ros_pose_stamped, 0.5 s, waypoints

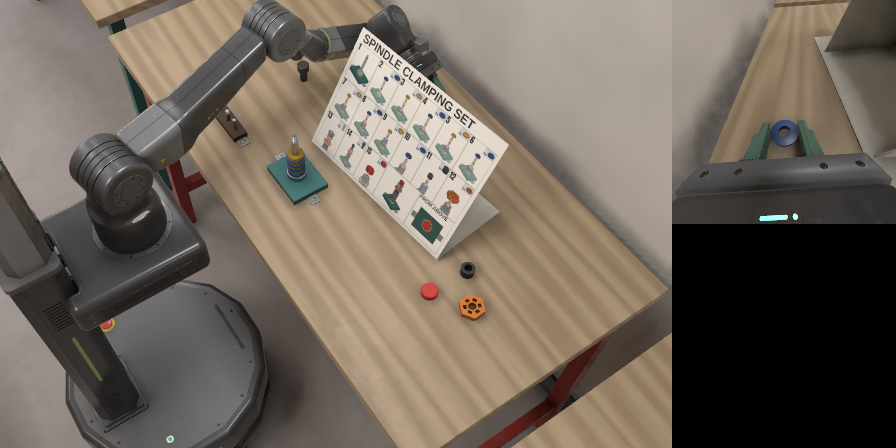R 820 -72 867, 10 -81 -57, -99 -12 0, 39. Base. Camera -72 -977 2249, 30 46 -83, 83 -55 0
pose: {position: {x: 0.8202, y: -0.0721, z: 0.8675}, orientation: {x: 0.664, y: -0.588, z: 0.344, w: 0.307}}
gripper: {position: 0.0387}
base: {forward: 0.0000, left: 0.0000, turn_left: 0.000}

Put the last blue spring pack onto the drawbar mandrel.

pose: {position: {x: 0.6815, y: 0.0284, z: 0.9174}, orientation: {x: 0.616, y: -0.643, z: 0.314, w: 0.329}}
gripper: {position: 0.0328}
base: {forward: 0.0000, left: 0.0001, turn_left: 0.000}
